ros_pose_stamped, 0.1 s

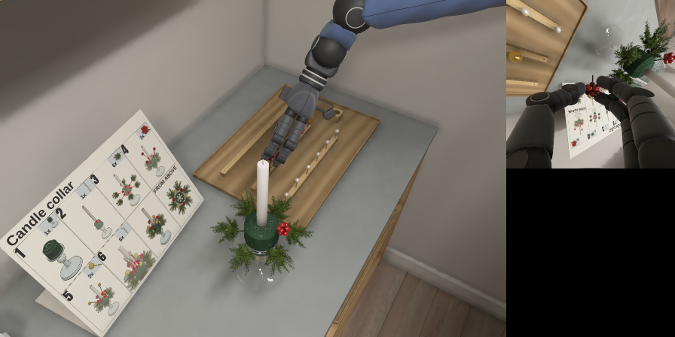R 754 -378 203, 13 63 -77, -51 71 49, 15, tips 0 -19 176, 15 19 178, -15 17 177. Base. Camera 400 226 898, 38 -57 -73, -83 -56 0
pose: {position: {x: 0.7543, y: -0.3782, z: 0.2035}, orientation: {x: -0.230, y: 0.911, z: 0.307, w: 0.151}}
gripper: {position: 0.0148}
thumb: {thumb_x: 0.0000, thumb_y: -0.0193, thumb_z: 0.1761}
index: {index_x: 0.0152, index_y: 0.0191, index_z: 0.1781}
middle: {middle_x: -0.0152, middle_y: 0.0169, middle_z: 0.1773}
base: {forward: 0.0000, left: 0.0000, turn_left: 0.000}

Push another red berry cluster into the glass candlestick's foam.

pose: {position: {x: 0.7338, y: -0.3333, z: 0.2225}, orientation: {x: -0.192, y: 0.903, z: 0.370, w: 0.104}}
gripper: {position: 0.0000}
thumb: {thumb_x: 0.0000, thumb_y: -0.0129, thumb_z: 0.1740}
index: {index_x: 0.0152, index_y: 0.0139, index_z: 0.1760}
middle: {middle_x: -0.0152, middle_y: 0.0132, middle_z: 0.1762}
